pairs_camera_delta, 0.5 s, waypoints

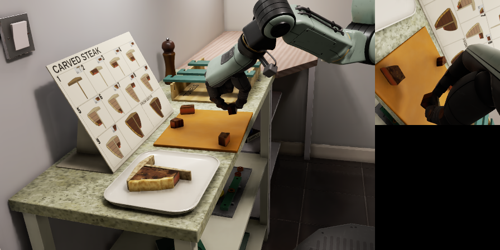R 109 -53 984, 24 63 74, -96 5 28, 6, tips 20 38 148, 21 72 150, 8 54 76, -13 51 68. Camera 437, -7 -92 -39

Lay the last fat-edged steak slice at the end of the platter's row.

position x=-13 y=+8 z=-28 rotation rx=+4.4 ry=-16.5 rz=-12.7 grip=-6 thumb thumb_x=+0 thumb_y=+6 thumb_z=-1 index index_x=+1 index_y=-5 index_z=-2 middle middle_x=+0 middle_y=+0 middle_z=+0 ring ring_x=+0 ring_y=+1 ring_z=+0
